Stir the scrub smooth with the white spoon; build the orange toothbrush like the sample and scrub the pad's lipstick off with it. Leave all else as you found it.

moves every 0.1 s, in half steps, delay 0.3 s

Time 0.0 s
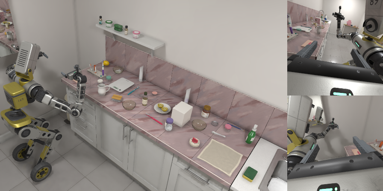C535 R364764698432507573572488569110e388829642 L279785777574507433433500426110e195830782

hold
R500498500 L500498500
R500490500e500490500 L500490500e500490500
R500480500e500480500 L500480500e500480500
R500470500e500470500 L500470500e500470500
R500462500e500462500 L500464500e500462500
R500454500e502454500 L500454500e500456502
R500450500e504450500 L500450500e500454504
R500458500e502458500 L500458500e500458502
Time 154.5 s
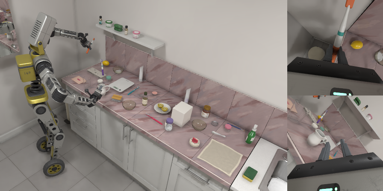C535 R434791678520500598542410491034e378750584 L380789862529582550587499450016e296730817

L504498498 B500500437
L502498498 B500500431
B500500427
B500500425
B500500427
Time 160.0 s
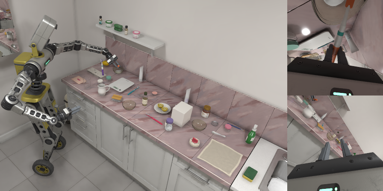C535 R406791606570500571530410470034e308750559 L464810801571557458570446546016e359758803

L501514490
L503504486
L500500496
L498498508500502500500
L499498510
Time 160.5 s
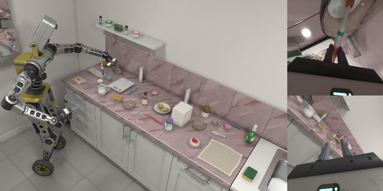C535 R406791606570500571530410470034e308750559 L464817800571557458570446546016e360761801

hold
hold
hold
hold
L500478500
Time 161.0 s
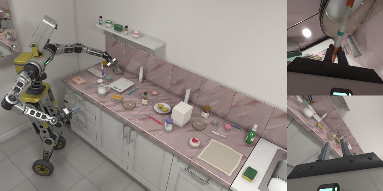C535 R406791606570500571530410470034e308750559 L464816801571557458571446545016e361761801

L500454500
L498440500
L498438496e485458519
L493430482e473450524
L484422465e466454530
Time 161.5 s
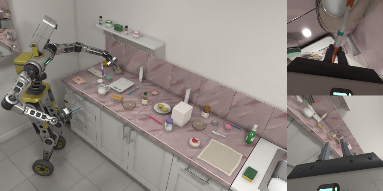C535 R406791606570499571530410470034e308750559 L464810800571557458571446545016e358757804

L473424445504506502500
L468434432508512502500
L468456430516518499500
L468482434520526501500
L470498438522530501500
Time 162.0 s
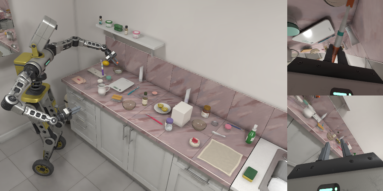C535 R405791606570499571530410470034e308750559 L459791791569558457572445542016e350745810

L471502442524530501500
L471504444524528501500
L471502444522528501500
L471504444522530501500
L473502443524530501500
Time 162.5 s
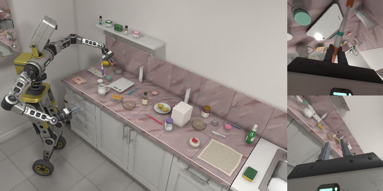C535 R406791606570499571530410470034e308750559 L451787774559567455579439512016e348742811

L473502443524530501500
L471502446524528501500
L471504446522528501500
L471502446522528501500
L473502445524528501500
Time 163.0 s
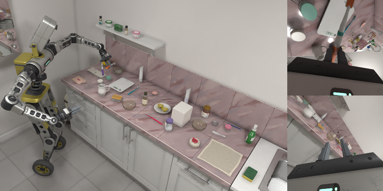C535 R406791606570499571530410470034e308750559 L443788759546577456577441477016e351739809

L473502445524530501500
L473502447522530501500
L471502448522528501500e529478478
L471502448524528501500
L473502447524528501500
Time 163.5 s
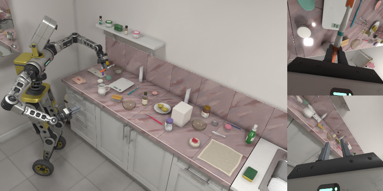C535 R406791606570499571530410470034e308750559 L435789745535586464567450445016e358736805

L473502447522528501500
L473502447522528501500
L473502447524528501500
L473502447524530501500
L473500449522530501500
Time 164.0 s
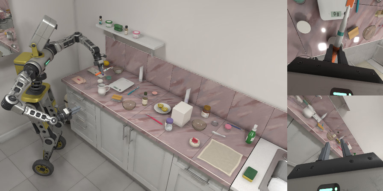C535 R406791606570500571530410470034e308750559 L428789730527593475549465420016e367731797

L473500449522528501500
L473500447524528501500e535472442
L473502445524528501500
L470506436522526501500
L466514426518522501500
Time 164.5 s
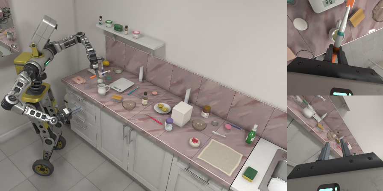C535 R406791606570500571530410470034e308750559 L420790717521597490525485404016e377725783

L466520428510514499500
L473520441
L484512467
hold
hold
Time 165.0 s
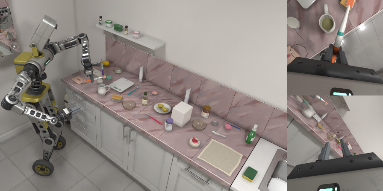C535 R406791606570499571530410469034e309750559 L412793699521598502506501400016e385723765

hold
hold
B500500501
B500500507
B500500517
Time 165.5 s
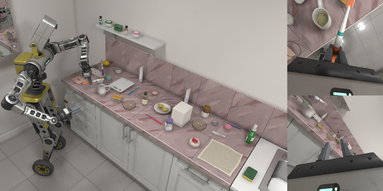C535 R406791606570499571530410470034e309750559 L411794696521598501506500400016e385723764

B500500530
R502500502 B500500542
L500500502 B500500553
R500500502 B500500561
R500500502 L500500502 B500500568
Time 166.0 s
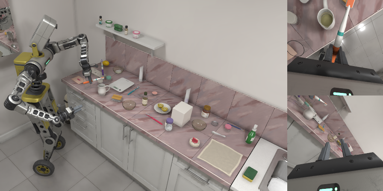C535 R411791613565499576532410472034e319750560 L410794703521598503512500401016e378723771

R500500502 B500500573
B500500576
B500500577
B500500575
B500500571
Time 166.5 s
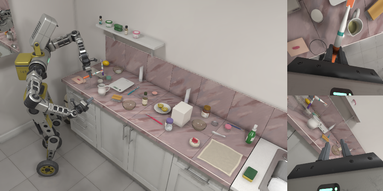C535 R426791643545499589538410480034e352750570 L403794730519598508536500407016e355723789

B500500566
B500500558
B500500548
R500500498 B500500537
B500500526
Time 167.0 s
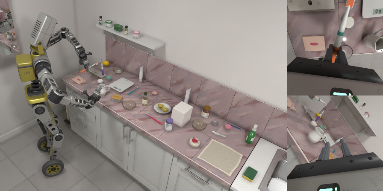C535 R434791679519499598542410491034e381750587 L388794757517598512560500420016e327723800

L502500498 B500500513
R500500496
hold
hold
hold
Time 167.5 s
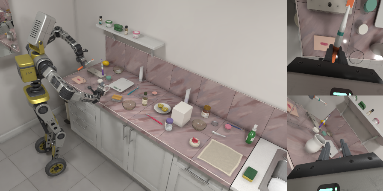C535 R434791693509500600543410496034e389750594 L381794765515598514568500427016e318723802

L496502498
L479516491494496504500
L461534484488490509500
L443550477485486513500
L428560472481484515500
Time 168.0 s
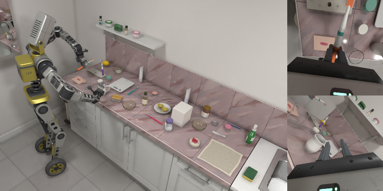C535 R434791692509500600543410496034e389750594 L381794765515598514568500427016e318724802

L424564468479484517500
L422564466479484517500
L422564468479482517500
L424562468479482517500e477540515
L432558472483486515500
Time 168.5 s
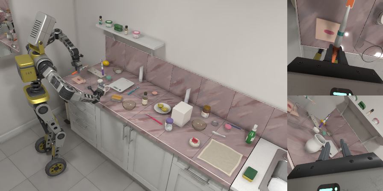C535 R434791692509500600543410496034e389750594 L363809758501600499577498437016e313734807

L447552477487488513500
L469544486490492507500
L488536495496498502500
L498530500
L504528498
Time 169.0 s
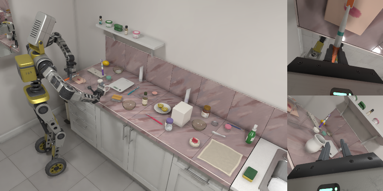C535 R434791692509499600543410496034e389750594 L346825750489598482586501448016e308744810

L523518483
L544510465
L553504455
L544502457
L505500488e512496493
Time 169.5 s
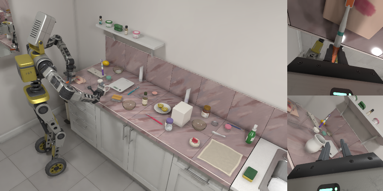C535 R434791692509500600543410496034e389750594 L348832748489598482586500449016e314748807

L467500522
L448500543
L454500543
L493502510
L533502476
